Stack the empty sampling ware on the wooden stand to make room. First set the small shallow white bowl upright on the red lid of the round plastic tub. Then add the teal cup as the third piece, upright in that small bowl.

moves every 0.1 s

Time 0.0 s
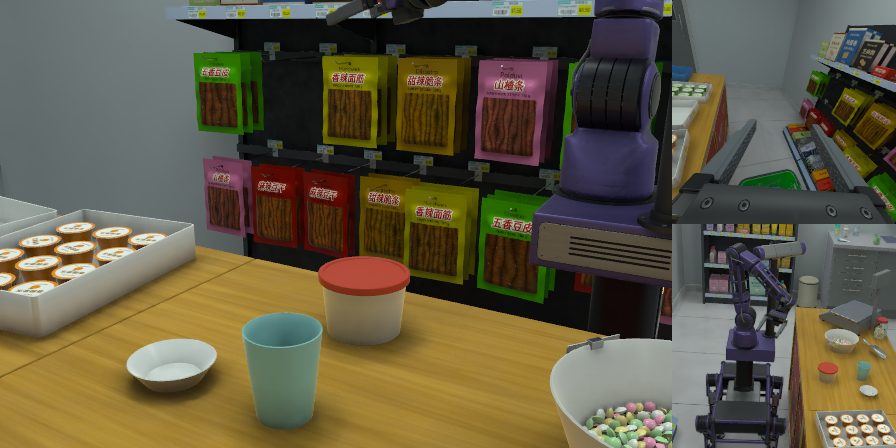C517 R505500537441525577577488563080e609438525

hold
R500500501
R499501505
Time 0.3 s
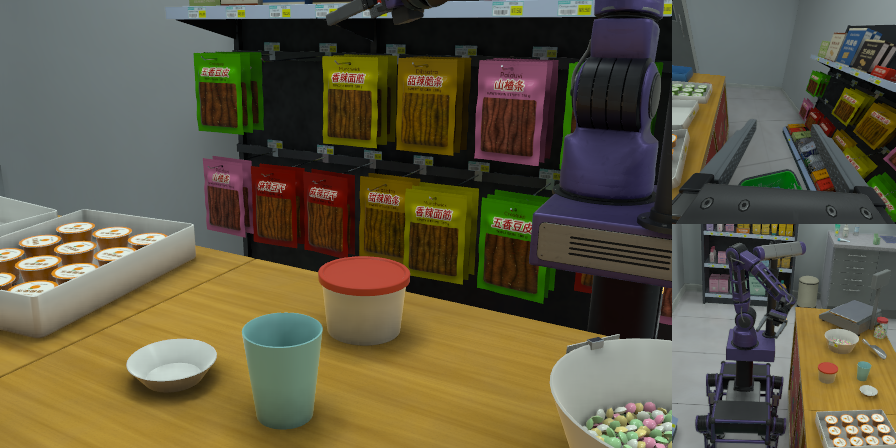C517 R505500537441525577577488563080e609438525

R498503512500501499500
R498505520499502498500
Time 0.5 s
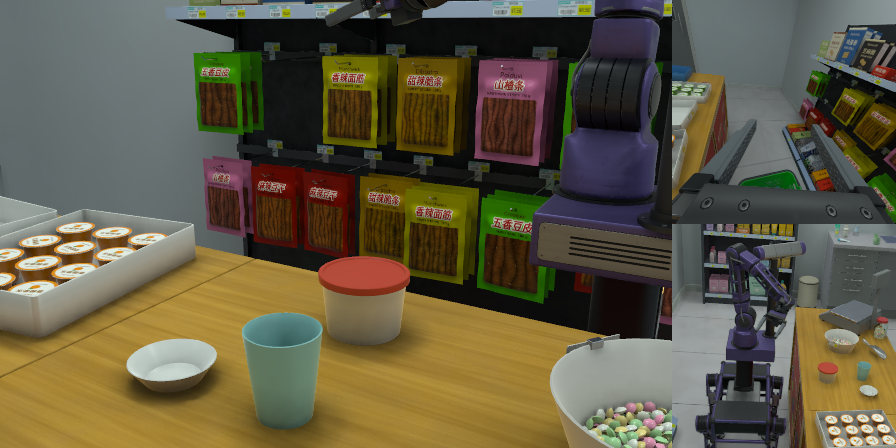C517 R505500539442525577577487562080e609438525

R498508528499502497500
R500510536499502496500
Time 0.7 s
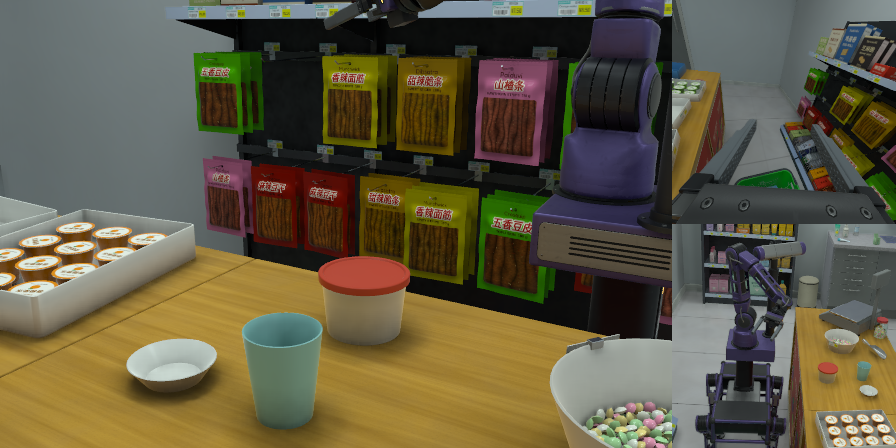C517 R504502545444527578578486561080e609438525

R502513543499502496500
R506515551498503495500e507500500
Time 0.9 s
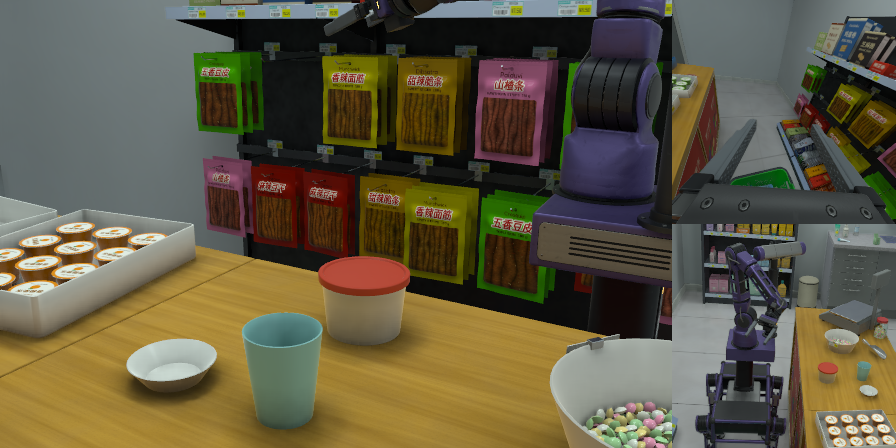C517 R504505554446530579578484560080e610439526

R512517557497504494500e508500498
R519520561497504494500
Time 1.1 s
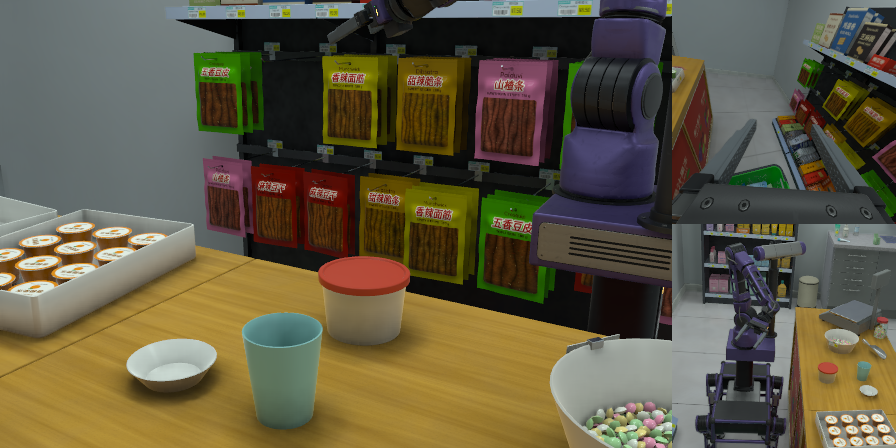C517 R506508566450534579579482558080e612439526

R526523564496504493500
R535525565495504492500e511501500
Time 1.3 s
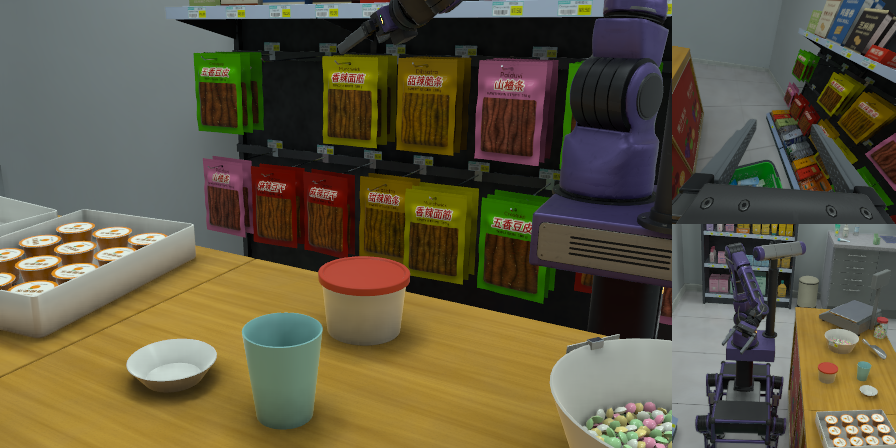C517 R511513580454538580580479556080e613439526

R545526564494504492500e512501498
R555529560493504493500e513501496
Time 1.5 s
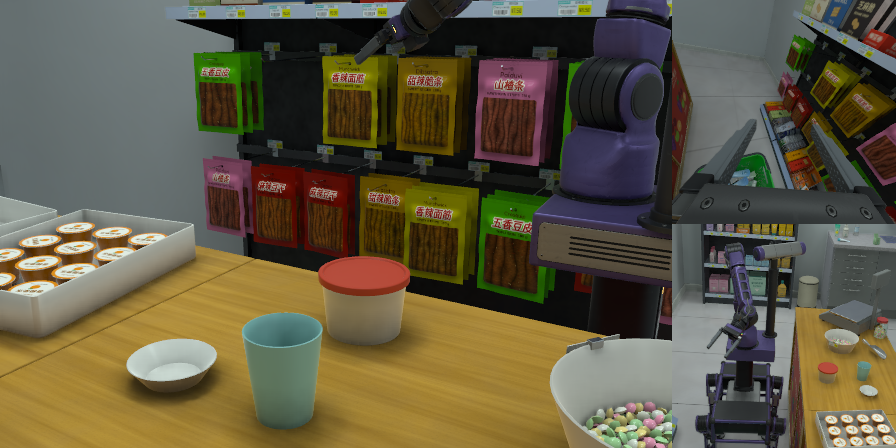C517 R521519595459545579580477555080e616439525

R563532553491504493500e512501495
R566536543487504495500e508500494
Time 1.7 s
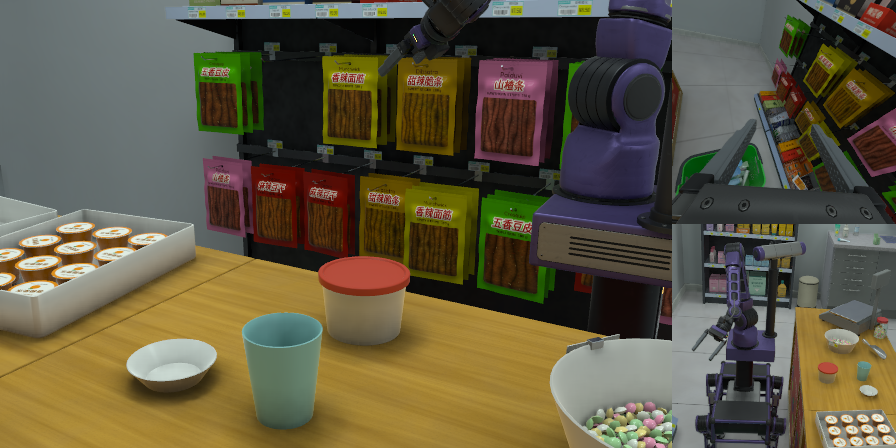C517 R534526607463552577581476554080e619439524

R558536528483504499500e500499492
R542534513481504504500e491498492
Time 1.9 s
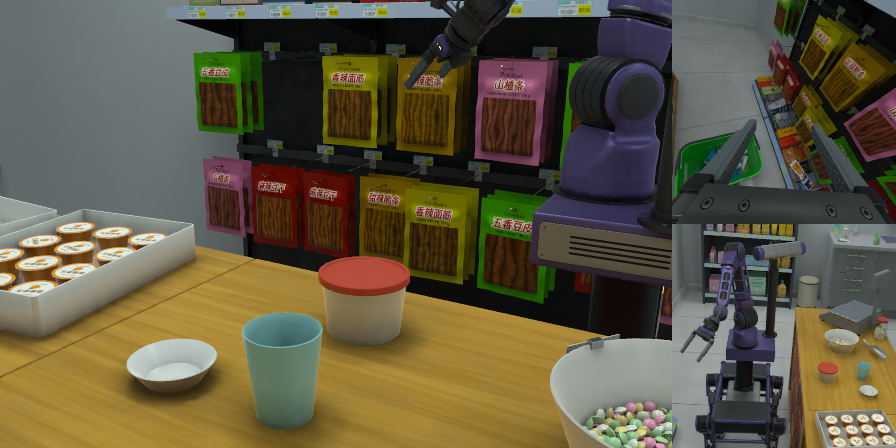C517 R547534614466561571582482554080e619439523

R525527502480504509500e484498494
R515521497480504511500e480497495
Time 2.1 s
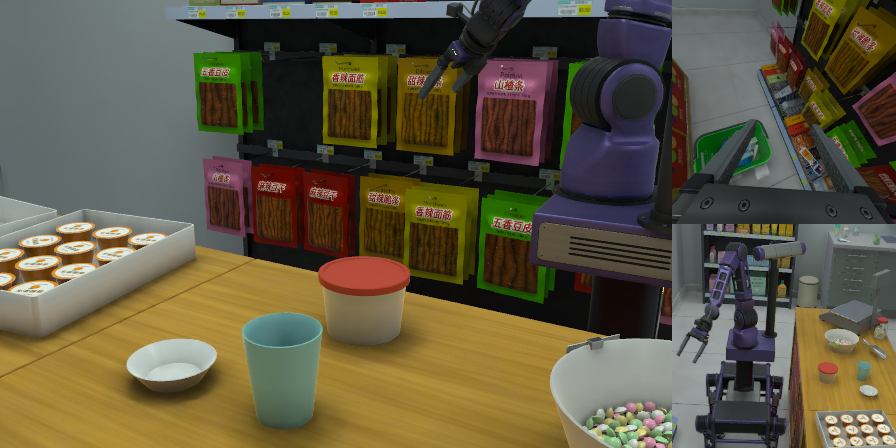C517 R553540614464569563584495553080e617439521

R511515495481504513500e479498497
R507509494483504513500e479498498
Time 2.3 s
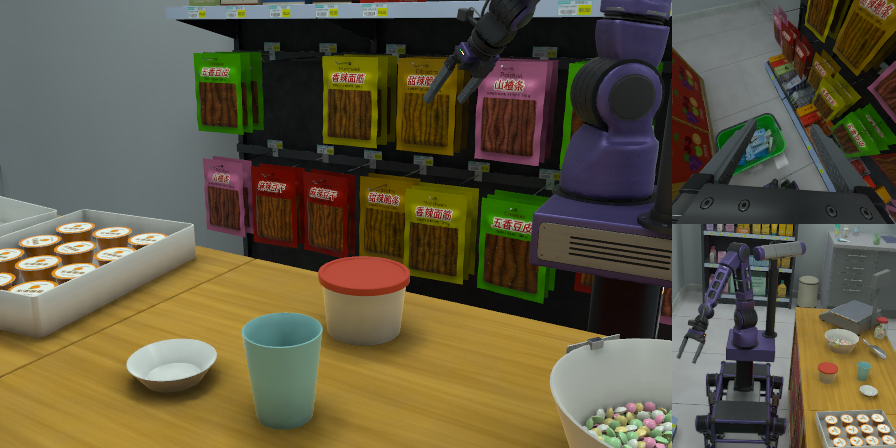C517 R555543613460574553586510550080e613438521

R503504494485504513500e480499499
R501500494486503513500
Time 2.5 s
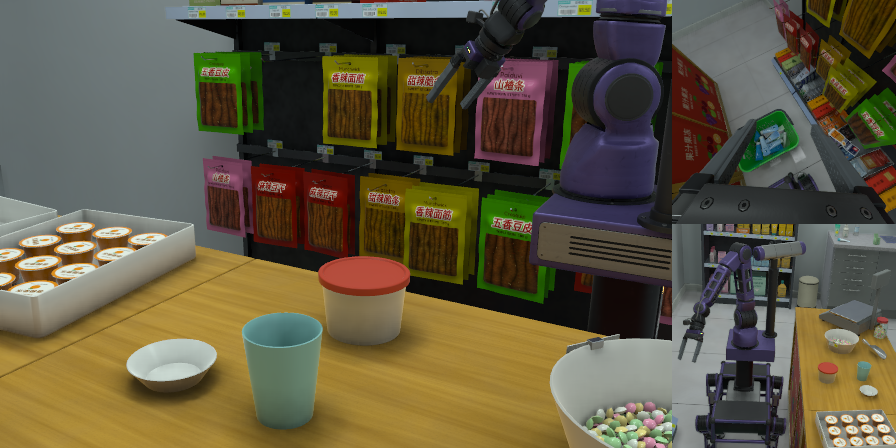C517 R556544612454576546586524546080e608438520

R499496496488503513500
R497494496489502512500
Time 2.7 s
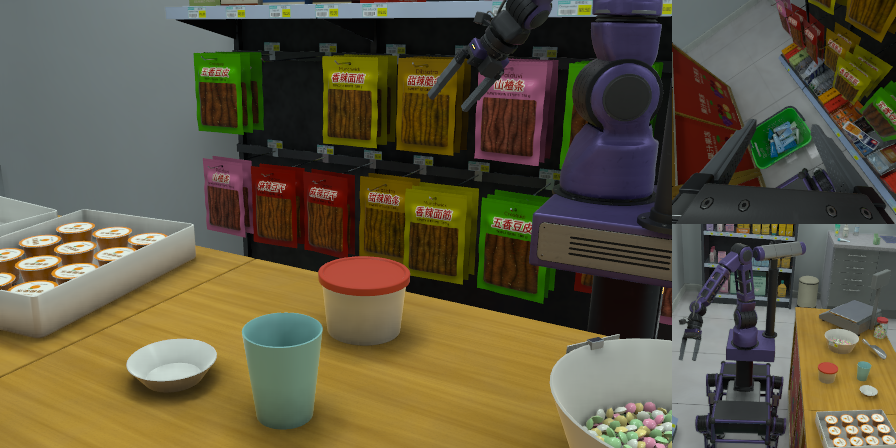C517 R556543611448575540584536541080e605438521

R496493496491502511500
R497492497493501510500
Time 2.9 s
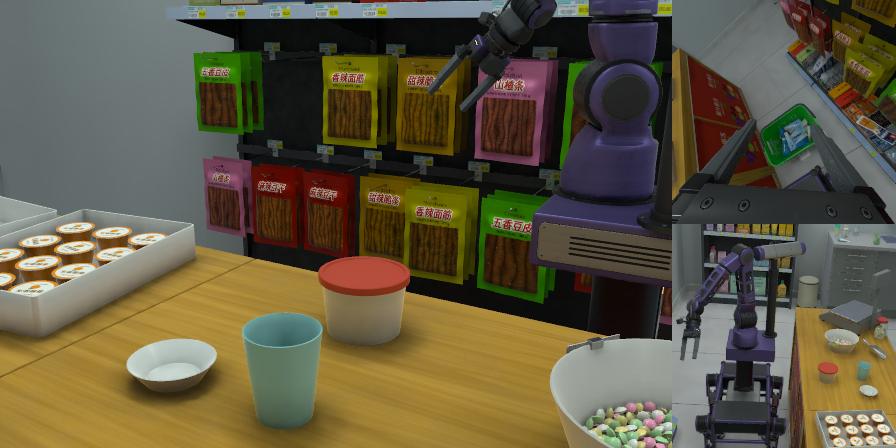C517 R555542610442574536581546536080e602438521

R498493497495501508500
R498495499496501506500
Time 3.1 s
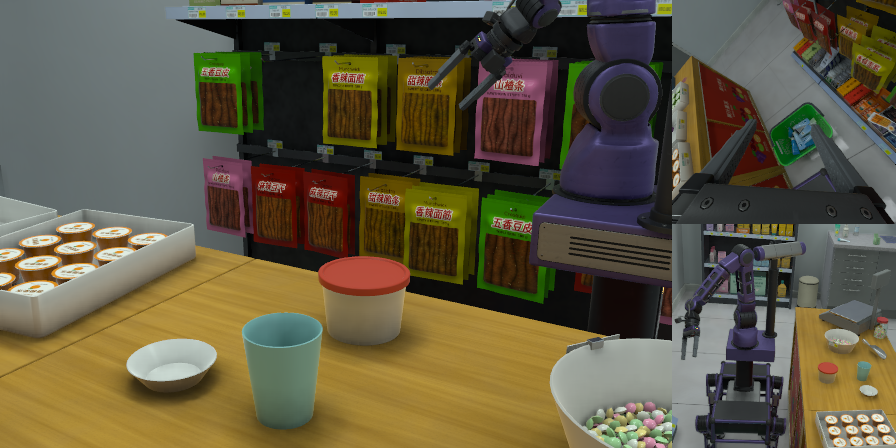C517 R555540610438571533578552534080e600438522

R499496499497500504500
R499498500
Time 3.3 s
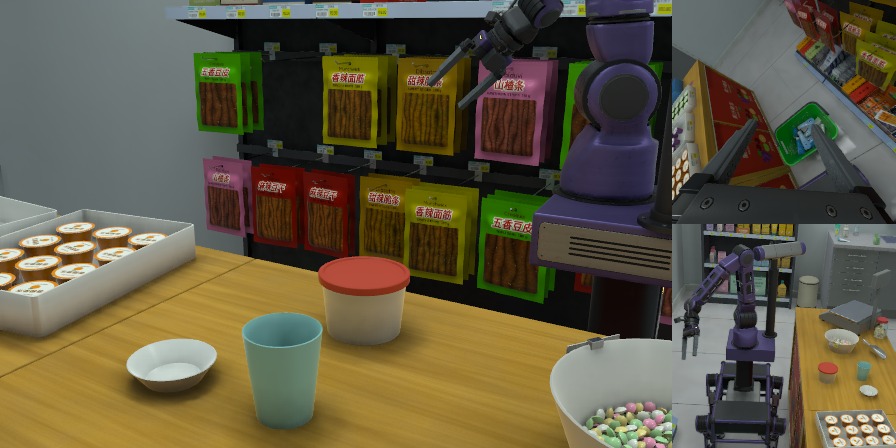C517 R555539610436570532577556532080e599438522

hold
hold
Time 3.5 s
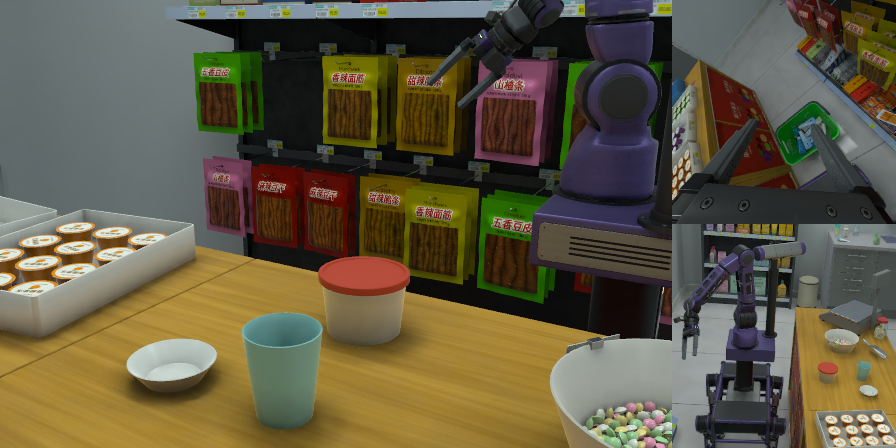C517 R555539610436570531576556532080e598438522

hold
R488505495
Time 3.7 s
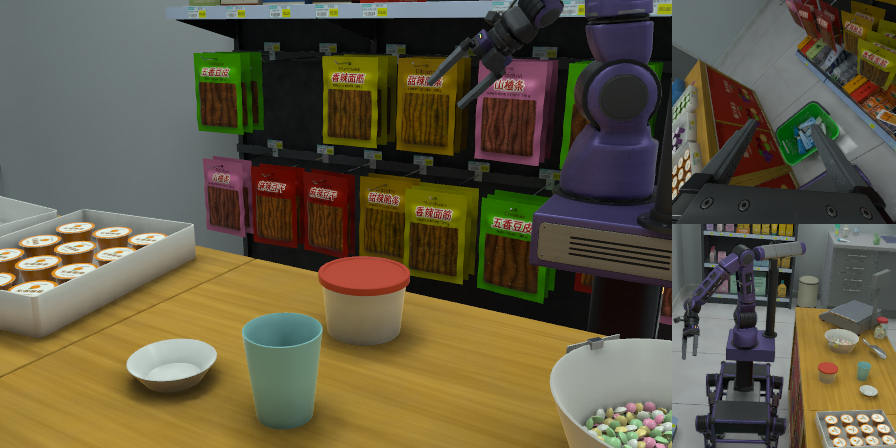C517 R554539610436570531576556532080e598438522

R474510489499499500494
R461515484
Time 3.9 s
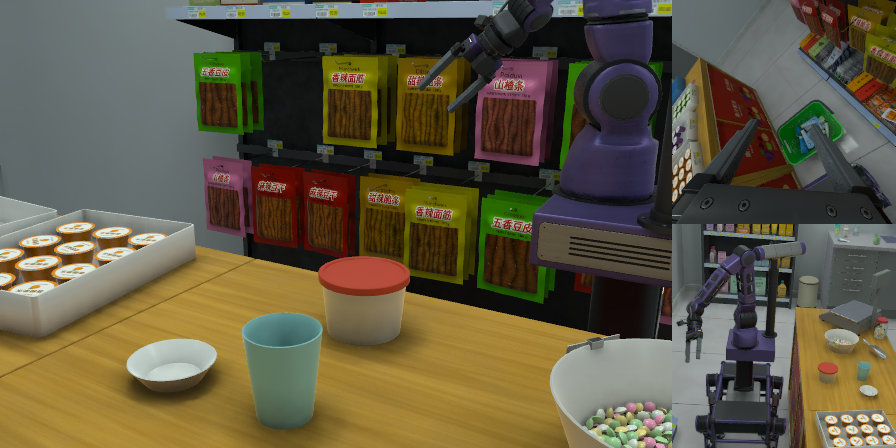C517 R547542607435570530576556532074e597438522

R455518480499498499492e473503498
R452520476498498499500
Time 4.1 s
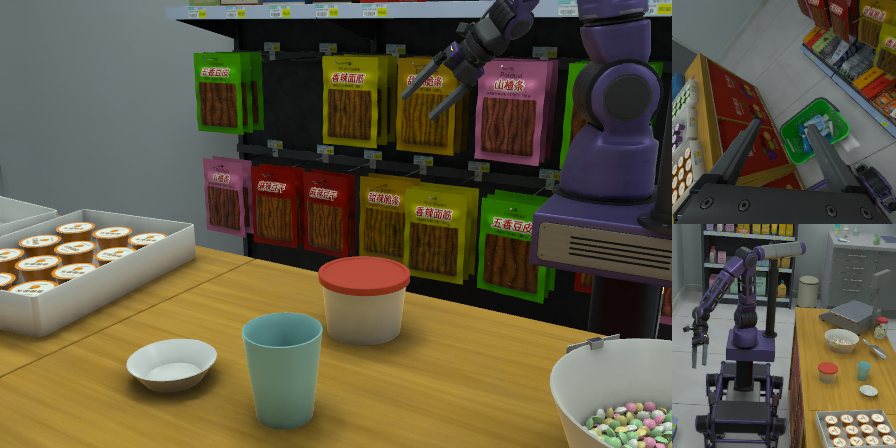C517 R537546602436571529576556533069e591439522

R452519474498498499496
R455518472498498499500
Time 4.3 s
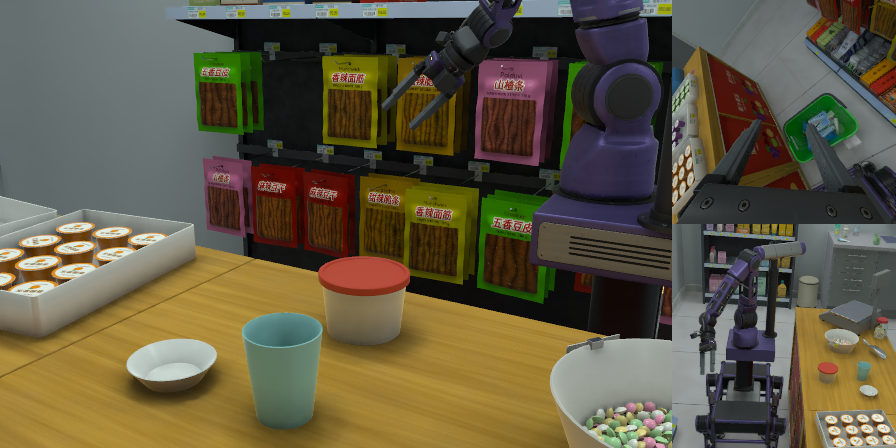C517 R527550596436572527576556533065e585440521

R455517469498497499496
R456517466498497499500
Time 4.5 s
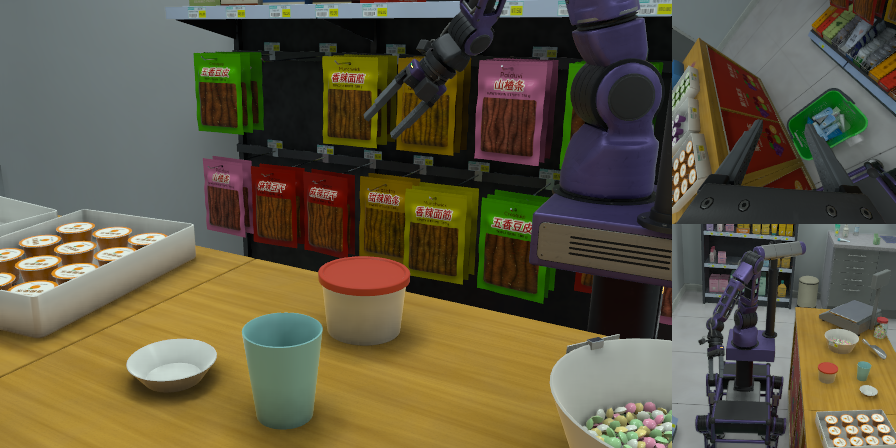C517 R518554589436573524576555534061e580441519

R459515464498497499496e478507487
R462514461497497499500e481506485
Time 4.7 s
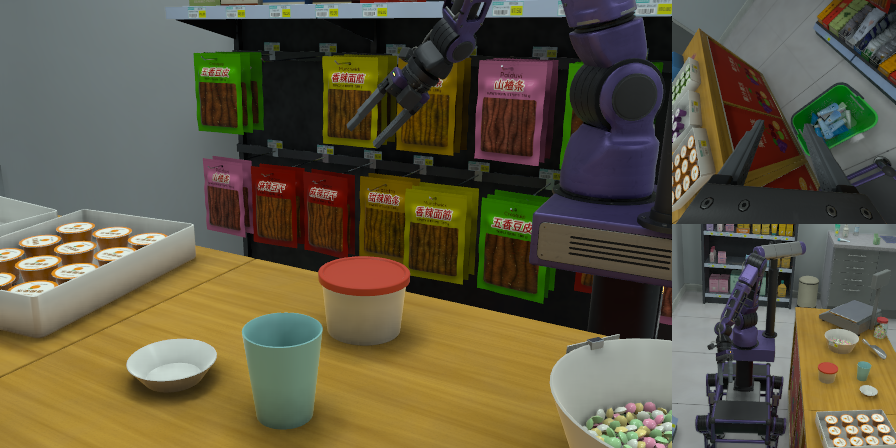C517 R509557581436574522576555535057e575443516

R463513458497497499496e485506484
R466512456497496499500
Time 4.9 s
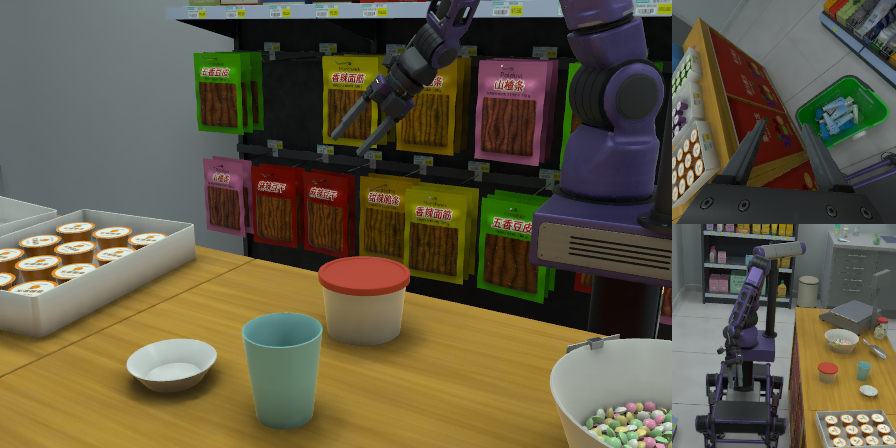C517 R502560571437575518576555535053e572444512

R469510453497496499496
R473509450497496499500
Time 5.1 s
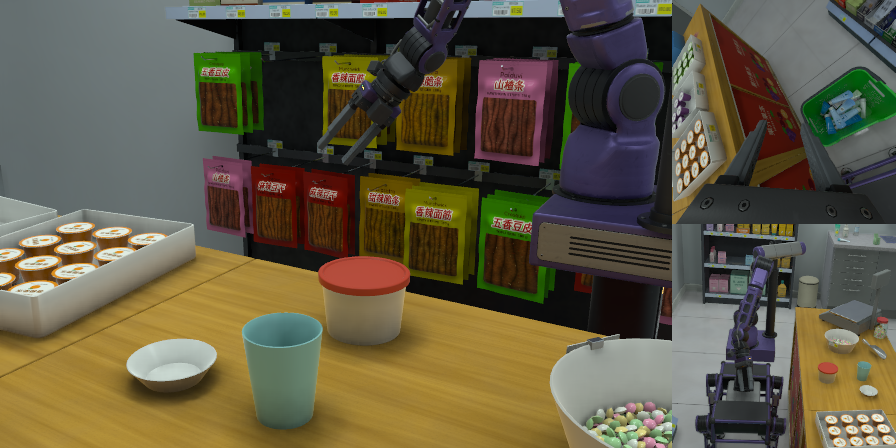C517 R495562561437576515575555536049e570445509

R476508448497496498496
R479506447497496498500
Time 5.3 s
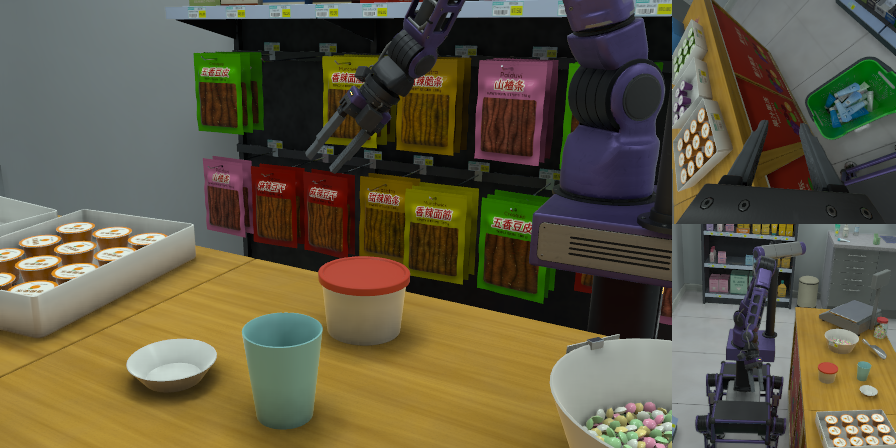C517 R491564549438578512575555537045e570445506

R482505445496495499496e502501484
R485504444496495499500e503500485
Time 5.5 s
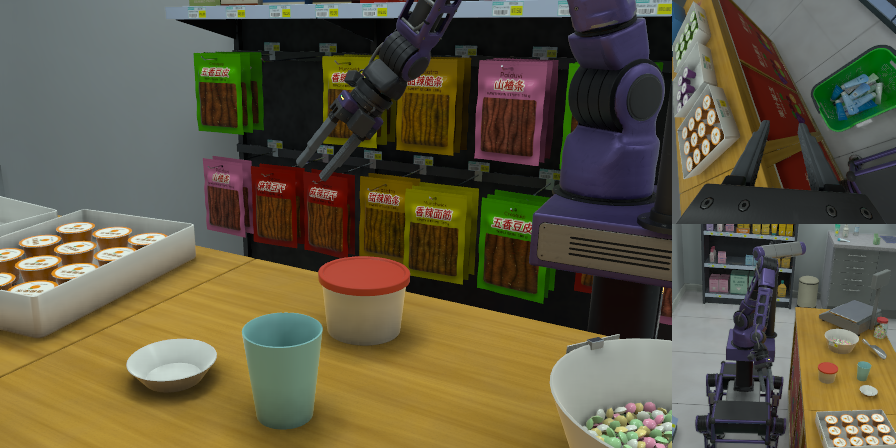C517 R487565537438578507574555538041e570445503

R487503444496495498496e504499488
R489501443496495498500
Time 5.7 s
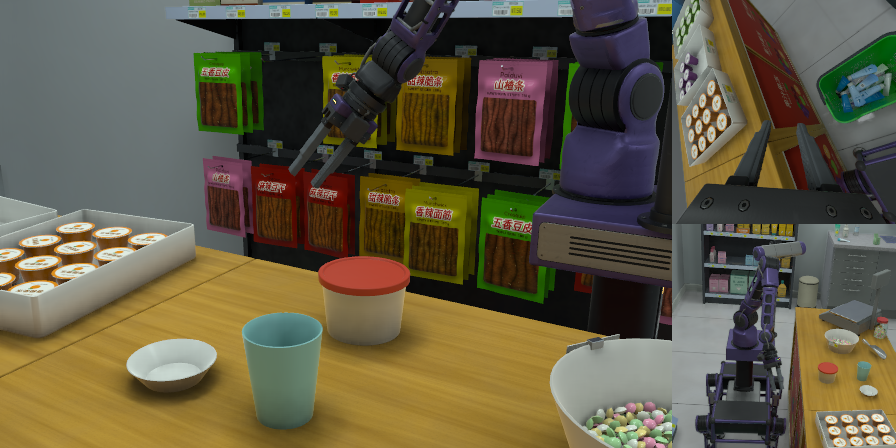C517 R485566525439579503574555539037e571445500

R490502443496495498495
R492502443496495498500
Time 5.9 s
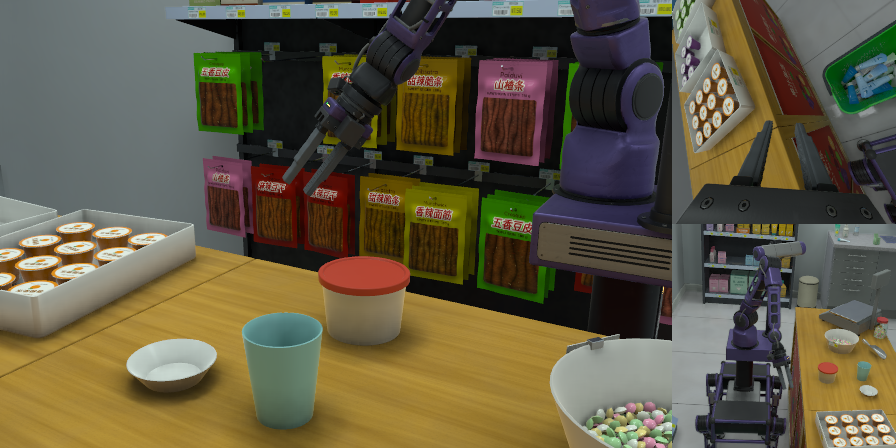C517 R483566513441580499573555540032e572445498

R493501442496494499496
R494501442496494499500
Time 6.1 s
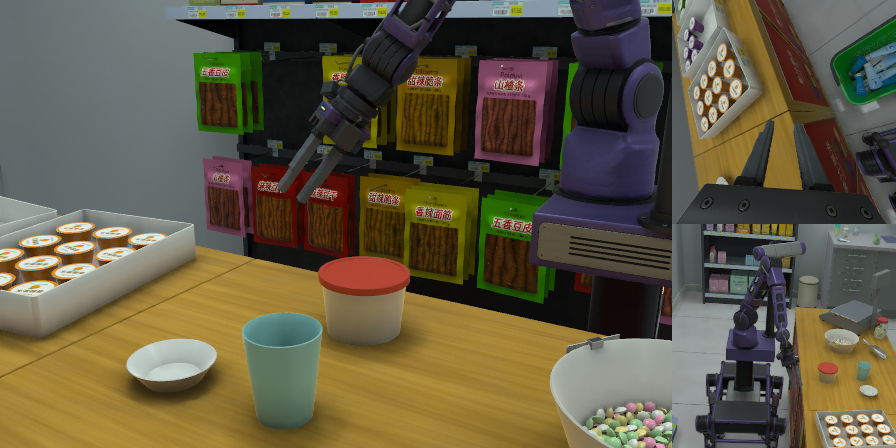C517 R482566500441581494572555542028e573445496

R494501442495495498496
R493501443495495498500
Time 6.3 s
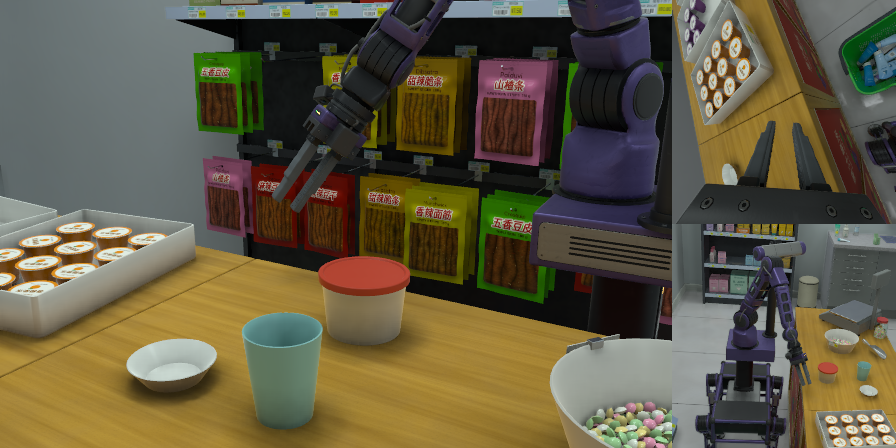C517 R481567488443582489571556543024e572445495

R494501443496494499496
R495502442496494499500
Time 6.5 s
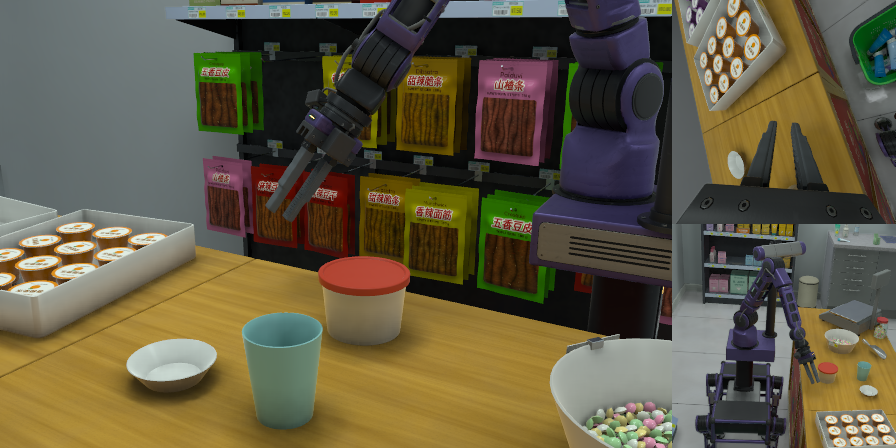C517 R480567475444582484570556544020e571446494

R495502441495495498496
R494503443495495498500
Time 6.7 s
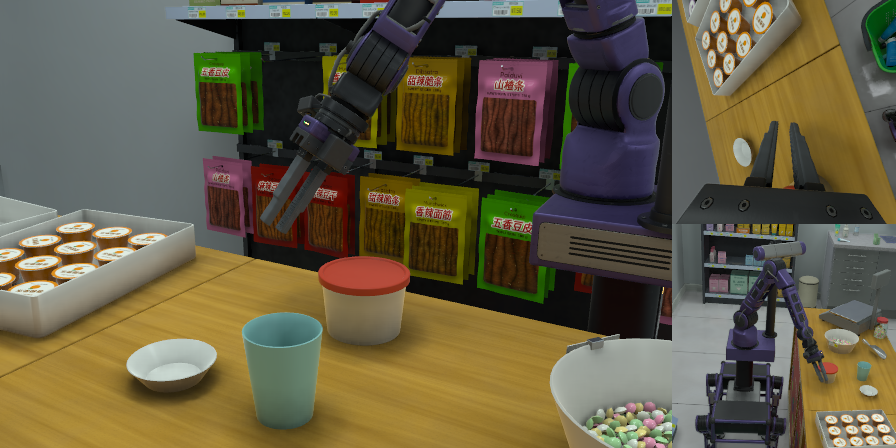C517 R479568463447582480570556545016e568448494

R493503443496495499500
R494505442496494499500
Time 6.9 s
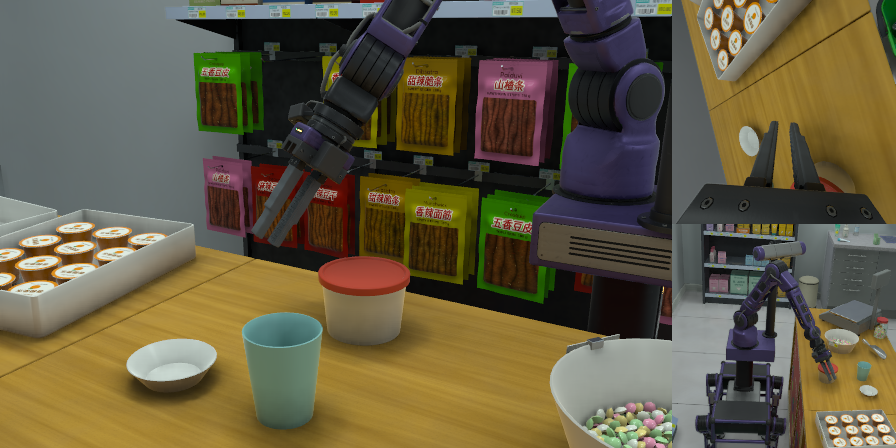C517 R478568450448582476568557546016e564450493

R493506443496495499500e476515496
R491508445496496499500e475518492
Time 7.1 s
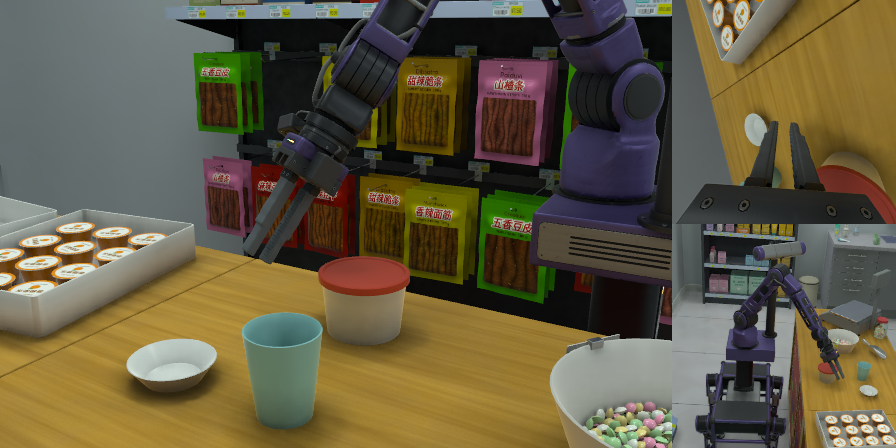C517 R477570438450582472567558547016e559453492

R491511446496496499500
R490514454497496499500
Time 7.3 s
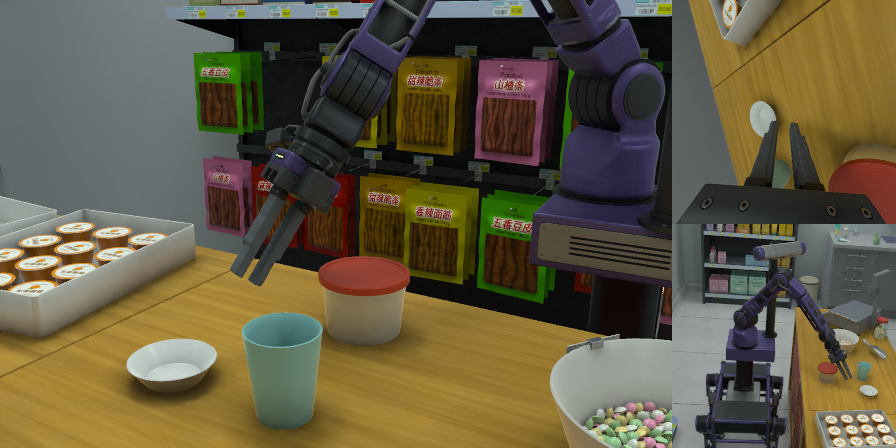C517 R475573427452581468567558547016e554457490

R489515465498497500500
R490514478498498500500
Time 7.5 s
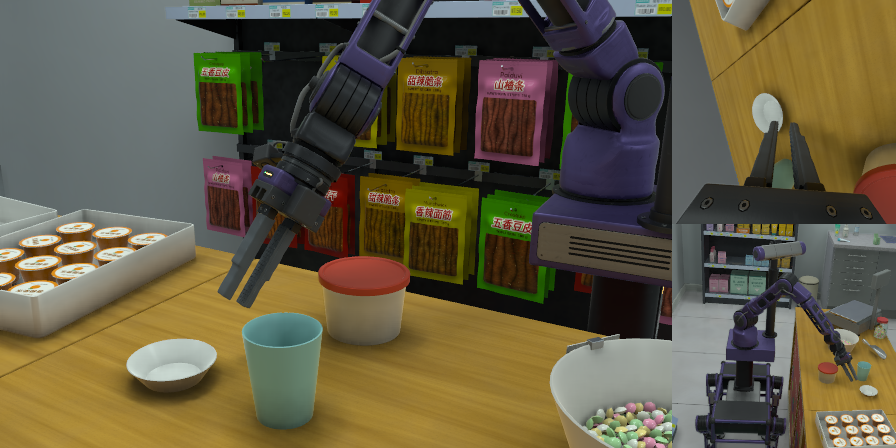C517 R473576420452581466566558548016e549462486

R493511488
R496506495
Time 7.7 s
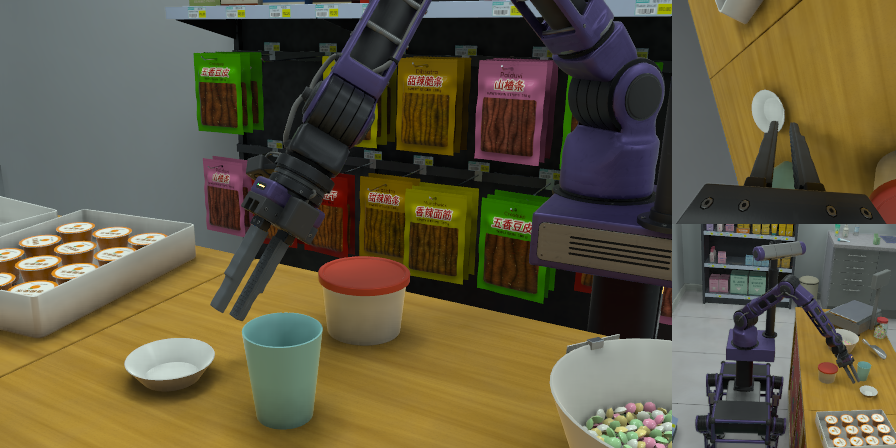C517 R471578418453581466566559547016e547465485

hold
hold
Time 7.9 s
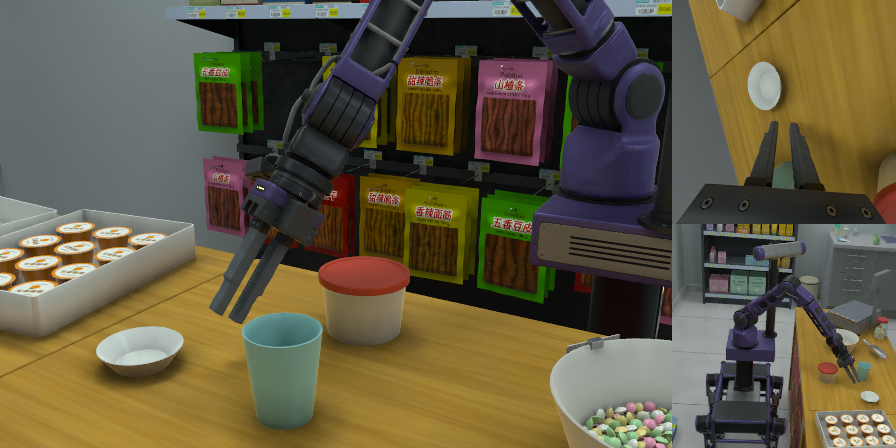C517 R471579418453581465566559547016e547465484

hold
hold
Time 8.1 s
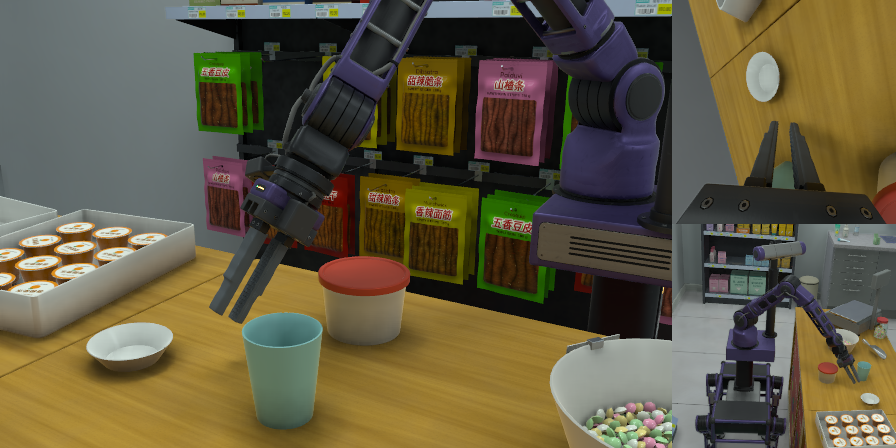C517 R471579418452581465566559547016e547465484

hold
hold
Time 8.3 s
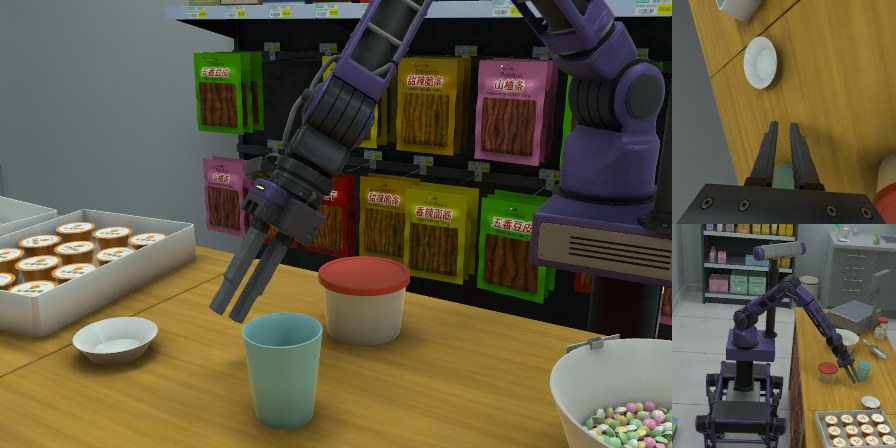C517 R471579418452581465566559547016e547465484

hold
R493499507
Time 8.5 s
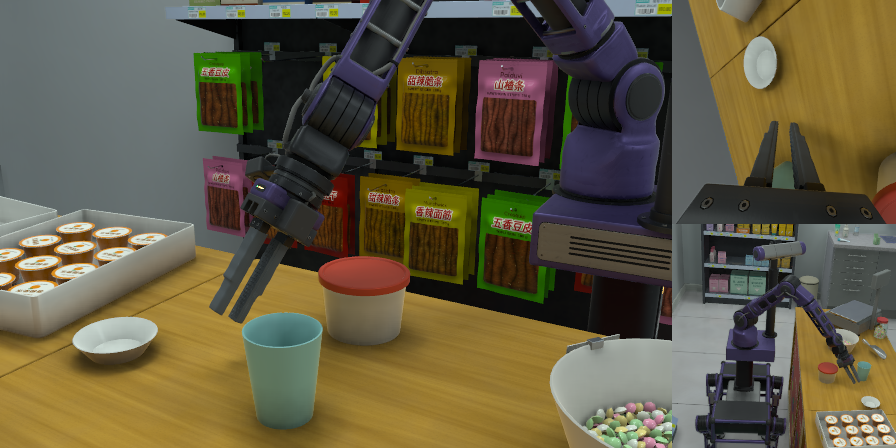C517 R471578418453581465565559548016e547465484

R486499513500499500500
R479498519500498500500
